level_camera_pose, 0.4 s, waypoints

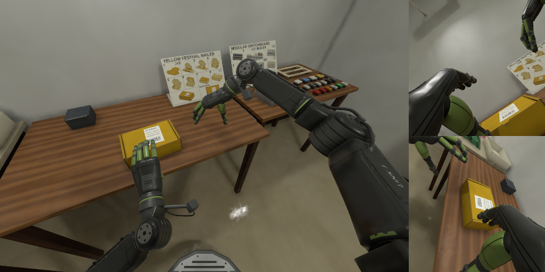R 25 380 462, -6 100 -1, -100 -6 -2, 96, tips 15 -12 123, 21 106 124, 4 106 125, -13 106 121, -28 104 102. L -167 414 303, -26 49 83, 13 87 -47, 96, tips 15 12 123, 21 -106 124, 4 -107 125, -12 -107 121, -28 -104 102. Base. Head 0 45. Camera 585, 0 71 71, 100 0 0
R506595365494600499400494498096t500500500i500500500m500500500r500500500l500500500 L458604326474549583513587453096t500500500i500500500m500500500r500500500l500500500 B500500500 E500500

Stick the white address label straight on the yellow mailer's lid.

done
